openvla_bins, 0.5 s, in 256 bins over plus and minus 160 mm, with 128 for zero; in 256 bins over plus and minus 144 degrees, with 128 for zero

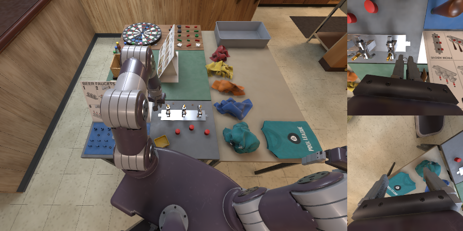R 553 194 532, 0 50 87, -91 -37 21, 94. L -93 -68 903, 2 37 93, -98 -17 9, 13. Base. Head 25 60. Camera 918, 0 -50 -87

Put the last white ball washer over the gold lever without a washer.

128 128 128 128 128 128 255 136 118 134 130 128 128 24 128 128 128 128 128
